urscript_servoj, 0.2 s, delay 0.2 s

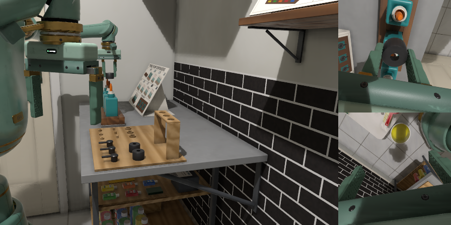R joints 57 61 -39 123 144 -149 43, 385 -314 257, -1 0 -100, -94 34 0, 110. L joints 123 100 -112 105 125 -116 144, 330 555 238, 2 0 -100, -98 -18 -2, 38. Torso joints 363. Base. Camera 536 -784 375, 6 97 -23, 100 -6 3
servoj([0.9935, 1.0698, -0.6730, 2.1458, 2.5217, -2.6020, 0.7560]) # right
rq_move(0) # right
servoj([2.1404, 1.7430, -1.9587, 1.8255, 2.1883, -2.0175, 2.5173]) # left
rq_move(166) # left
set_torso([0.363])
set_base([0.000, 0.000, 0.0000])

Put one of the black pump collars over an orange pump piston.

servoj([0.9914, 1.0688, -0.6728, 2.1458, 2.5195, -2.6020, 0.7557]) # right
servoj([2.0984, 1.7961, -1.8853, 1.5341, 2.1551, -2.0352, 2.6926]) # left
rq_move(189) # left
